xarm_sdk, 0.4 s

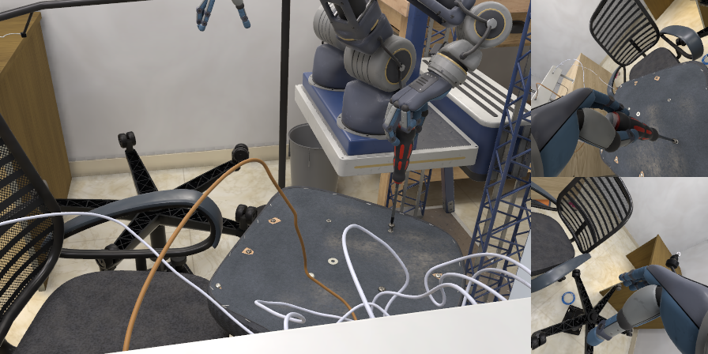R 521 7 951, 0 0 -100, 100 0 0, 81, tips 13 -10 103, 18 89 104, 3 90 105, -11 90 102. L 262 427 861, 4 1 -100, -98 -18 -4, 21, tips 14 -20 104, 19 -53 104, 6 -55 105, -8 -36 47. Camera 650 1224 1289, -16 -84 -51, -98 18 1
right.set_servo_cartesian([520.6, 7.4, 951.2, -179.9, 0.1, 90.0])
right.set_gripper_position(850)
right.move_thumb(12.5, -10.3, 103.3)
right.move_index(17.8, 89.0, 104.3)
right.move_middle(3.3, 89.6, 105.3)
right.move_ring(-10.6, 89.9, 102.2)
left.set_servo_cartesian([262.2, 426.7, 861.3, -177.4, 0.3, -79.3])
left.set_gripper_position(219)
left.move_thumb(13.6, -20.5, 104.0)
left.move_index(19.2, -52.5, 104.5)
left.move_middle(6.3, -55.1, 104.8)
left.move_ring(-8.3, -36.5, 47.2)

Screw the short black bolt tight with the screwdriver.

right.set_servo_cartesian([520.6, 7.5, 951.5, -180.0, 0.0, 90.0])
left.set_servo_cartesian([263.0, 426.6, 859.4, -177.3, 0.4, -85.9])
left.set_gripper_position(56)
left.move_thumb(13.3, -42.5, 96.6)
left.move_index(18.3, -48.2, 103.2)
left.move_middle(4.8, -39.1, 97.0)
left.move_ring(-8.3, -36.5, 47.3)
